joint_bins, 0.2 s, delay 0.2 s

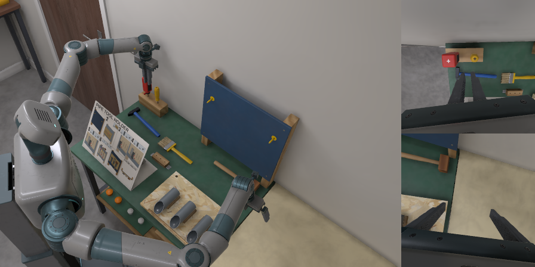R joints 87 35 -89 80 -107 75 15, 795 -252 1080, 34 -1 -94, 49 -85 19, 128. L joints 95 75 -98 77 -87 87 -141, 555 664 1078, 0 -1 -100, 61 -80 1, 16. Torso joints 835. Base. Camera 287 -787 2423, 25 58 -78, 94 -33 6

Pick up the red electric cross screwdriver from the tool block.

128 128 128 128 128 128 128 255 127 125 129 115 129 129 114 33 128 128 128 128
